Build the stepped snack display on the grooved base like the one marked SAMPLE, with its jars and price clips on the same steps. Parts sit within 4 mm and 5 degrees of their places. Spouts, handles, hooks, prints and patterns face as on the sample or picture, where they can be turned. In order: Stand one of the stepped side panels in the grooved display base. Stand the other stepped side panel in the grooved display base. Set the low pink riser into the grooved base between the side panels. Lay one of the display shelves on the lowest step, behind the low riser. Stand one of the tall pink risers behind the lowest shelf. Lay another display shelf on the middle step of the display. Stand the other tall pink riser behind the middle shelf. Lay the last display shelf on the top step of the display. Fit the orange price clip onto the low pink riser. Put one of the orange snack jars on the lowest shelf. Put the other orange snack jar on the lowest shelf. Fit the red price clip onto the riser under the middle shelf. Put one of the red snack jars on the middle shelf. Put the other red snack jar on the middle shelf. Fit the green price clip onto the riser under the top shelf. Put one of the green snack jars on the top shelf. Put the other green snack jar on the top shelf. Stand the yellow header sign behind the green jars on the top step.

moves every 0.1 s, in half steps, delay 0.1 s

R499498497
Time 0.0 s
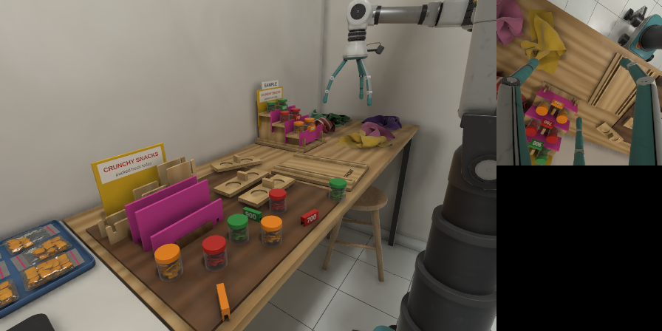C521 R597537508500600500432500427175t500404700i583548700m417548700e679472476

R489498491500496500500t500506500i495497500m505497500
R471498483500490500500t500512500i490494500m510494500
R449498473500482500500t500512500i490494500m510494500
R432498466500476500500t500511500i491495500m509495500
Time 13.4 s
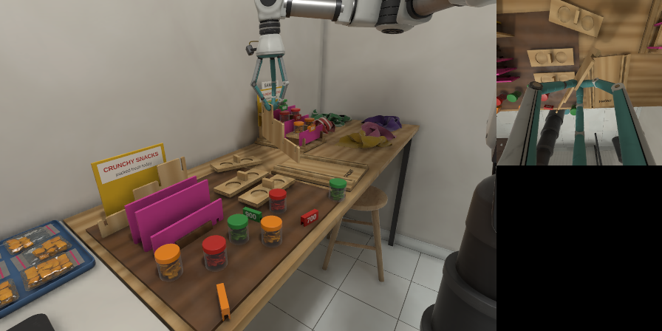C521 R520533459501600498594499533001t500489698i506503697m498503698e607471457

R617538582498450499500
R617540582498452499500
R617540582500452500500
R615542582500452500500
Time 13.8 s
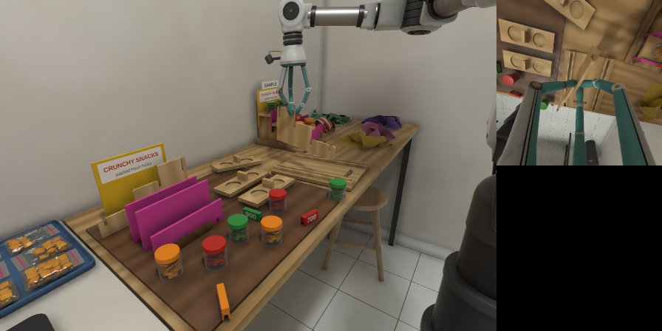C521 R538540473502600497582500558001t500489698i506503697m498503698e624473456

R608544576500454500500
R587548560500464500500
R561548540500474500500
R533534519
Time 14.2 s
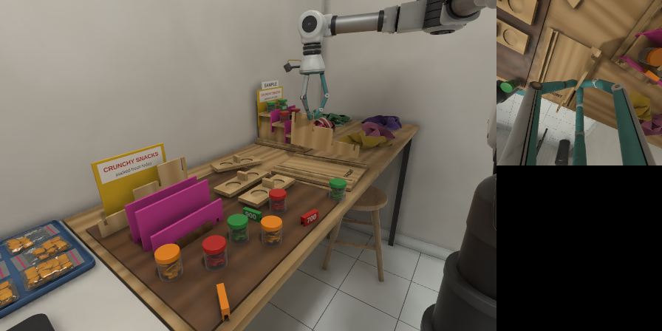C521 R556547486502600497565501576001t500489698i506503697m498503698e637473453

hold
hold
hold
R500498496
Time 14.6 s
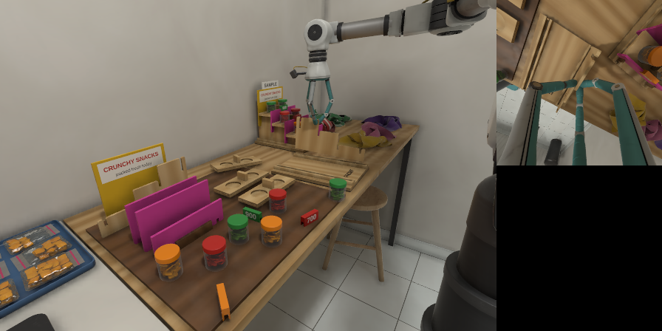C521 R560552489502600498560501580001t500489698i506503697m498503698e639474452

hold
hold
hold
R497496497
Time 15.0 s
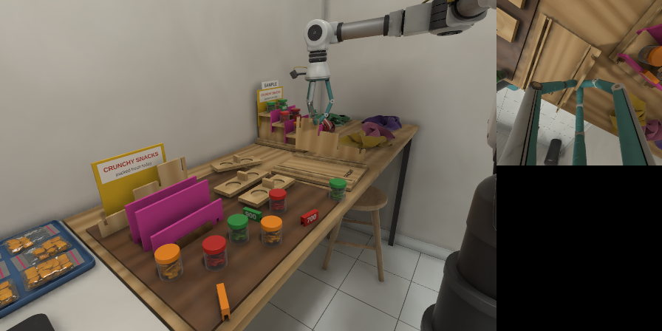C521 R560552489502600498560500580001t500489698i506503697m498503698e639474452

hold
hold
hold
hold
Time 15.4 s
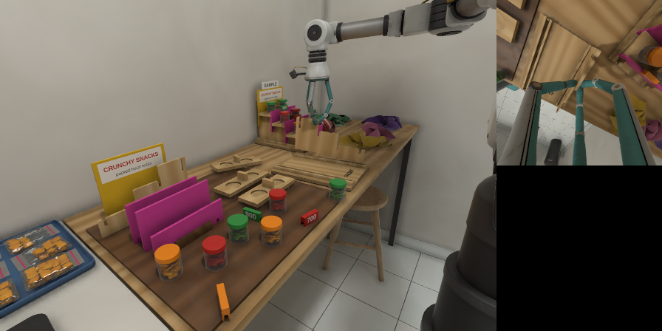C521 R560552489502600498560500580001t500489698i506503697m498503698e639474452

R502498496498500499500
R501504498496500498500
R501508498495500498500
R501512498495502496500
R501512498495502496500
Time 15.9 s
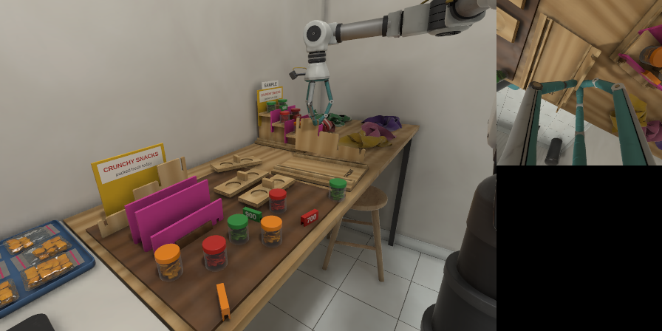C521 R560553489503600496560501580001t500489698i506503697m498503698e638475453

R501512498495502496500
R501512498
R501512498
R501512498
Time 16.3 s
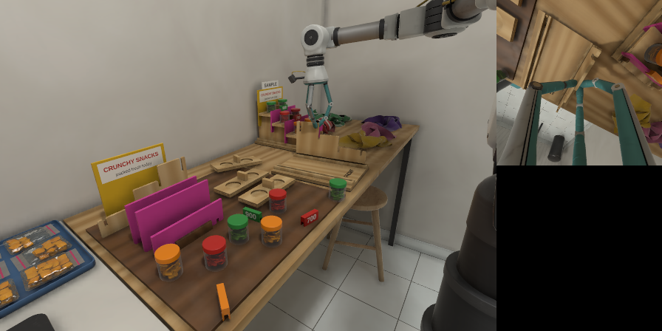C521 R560556489505600493561502579001t500489698i506503697m498503698e636476453

R502510496
R502512496
R500512496
hold
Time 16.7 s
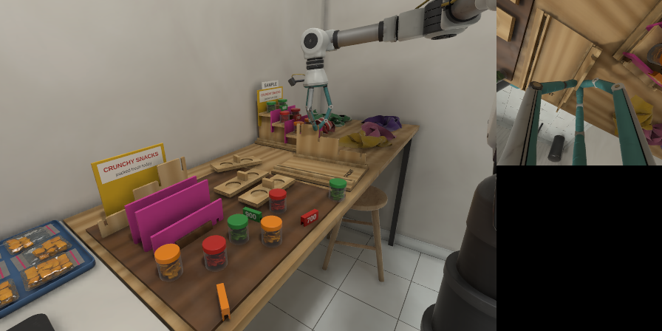C521 R560558489505600493561502579001t500489698i506503697m498503698e636476453

R499504497
hold
hold
Rt500507498i492495497m509494496
Rt500499500i500500501m500500501
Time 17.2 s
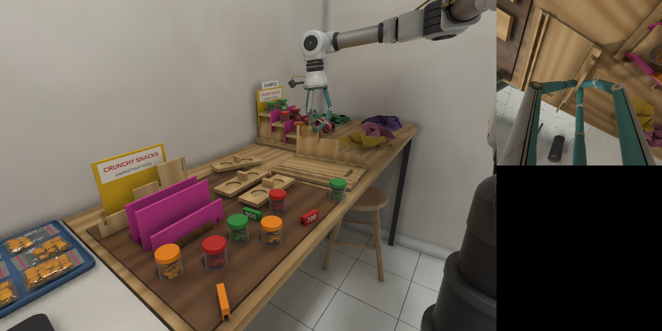C521 R560559489505600493561502579003t500488699i506504698m497503699e635477453

R499498497i501500500m499500500
Rt500499500i501501500m499501500
Rt500499500i501501499m498501499
R502496496t500498500i502501500
Rt500494500i506503500m490505500
Ri506503501m490505501
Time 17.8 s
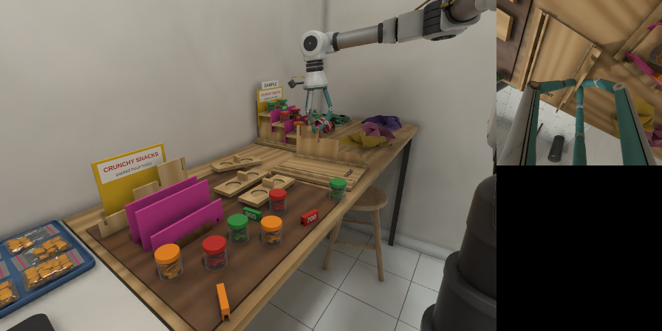C521 R560560489505600493561502579009t500485699i509505698m494505698e635477453

Rt500497500i505503501m492503501
Rt500500501
R501496498i502501501
hold
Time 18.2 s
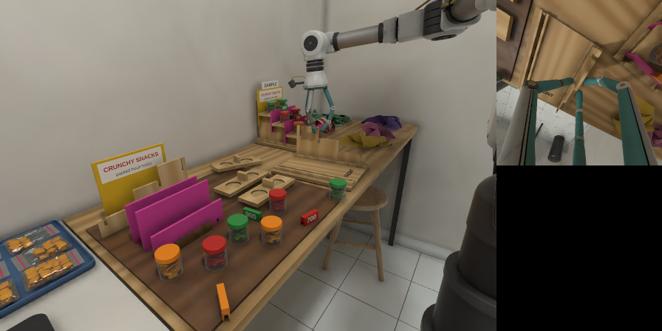C521 R560559489505600493561502579023t500481699i515509699m485509699e635477453

hold
hold
hold
hold
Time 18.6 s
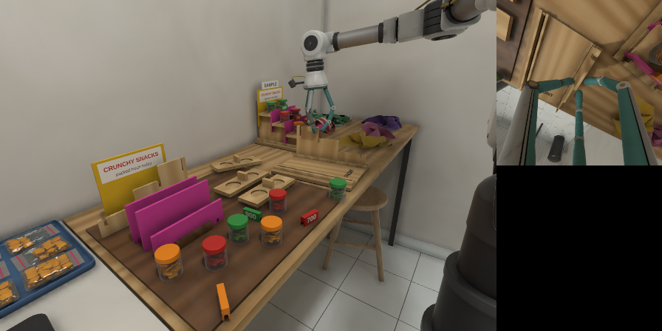C521 R560559489505600493561502579023t500481700i515509699m485509699e636477453

hold
hold
hold
R497472497
R491448496t500499500i502501500m498501500
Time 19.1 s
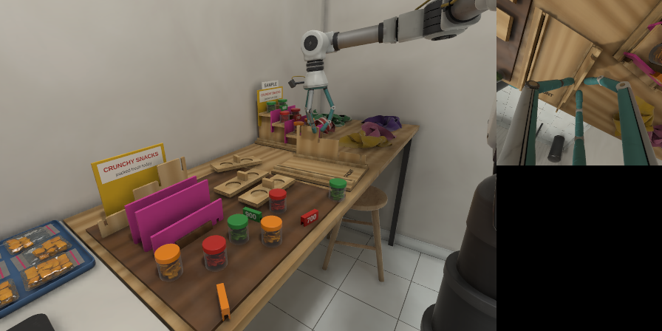C521 R560559489505600493561502579023t500481700i515509699m485509699e636477453

R470426484502504501500
R444424469502508501500t500499500
R413440448502512501500
R392460432502514501500
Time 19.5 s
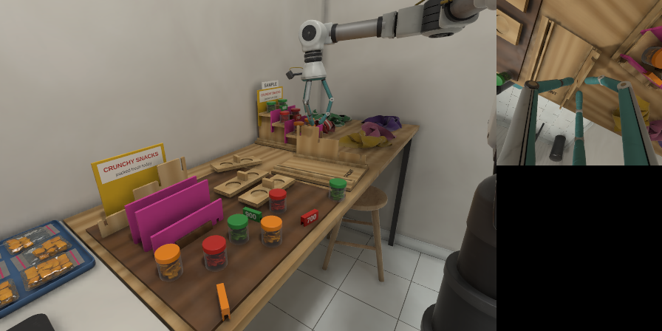C521 R557550488505600494562502578026t500481700i517510699m483510699e634475454

R379480422503516499500
R374492418503516499500
R373496417502516501500
R373498417504516502500e399506506
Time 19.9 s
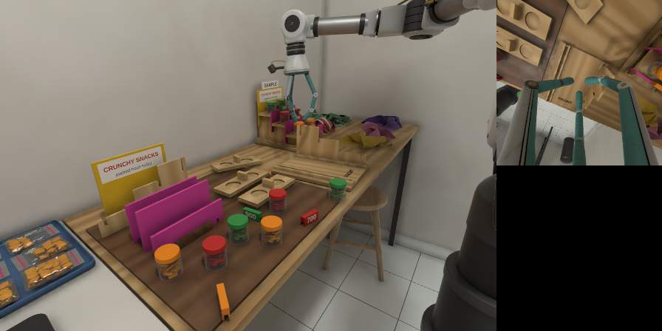C521 R539546477504600494568501573027t500480700i517510699m483510699e621476456

R373496417504518502500
R374496418504518502500
R373498417502518501500
R374498418502516501500
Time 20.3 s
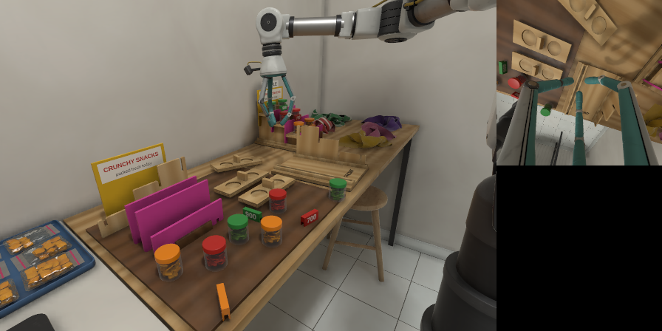C521 R518546464504600496575500566027t500480700i517510699m483510699e604477456

R375498416504516502500
R374498418503516503500
R375498416503518503500
R373498417503518503500
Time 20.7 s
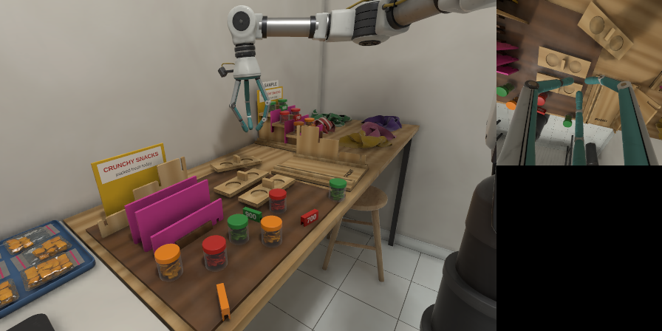C521 R498546452503600497581500559027t500480700i517510699m483510699e584478453

R373498417504518502500
R374498418504516502500
R375496416504516502500
R375496416503516503500
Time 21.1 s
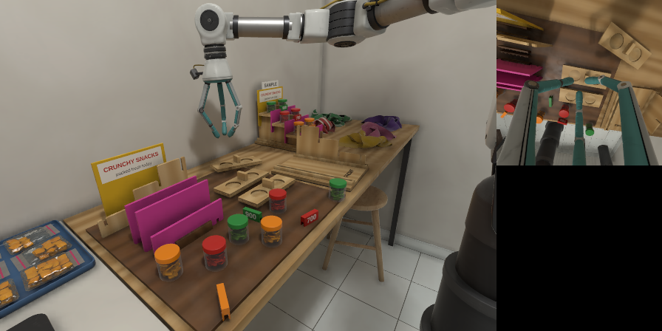C521 R477546439502600498586499551027t500480700i517510699m483510699e565478445

R375496416503516503500
R374500418503516503500
R374502418503518503500
R380506420503516503500
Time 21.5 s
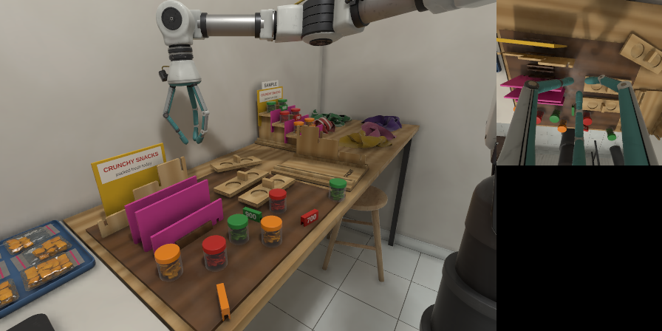C521 R457546426501600498590500543027t500480700i517510699m483510699e545476432

R404516435504514502500
R433528453
R465526476504506502500
hold
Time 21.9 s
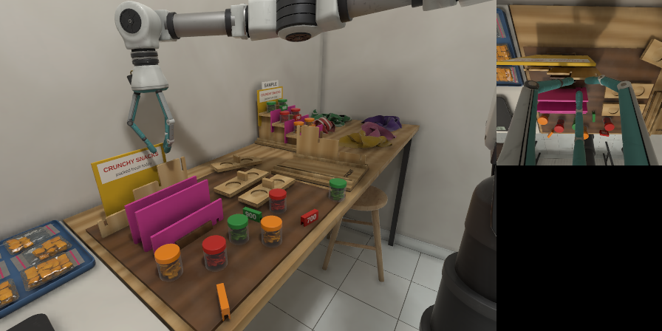C521 R440548415501600500594499535027t500480700i517510699m483510699e529475413

hold
hold
hold
hold
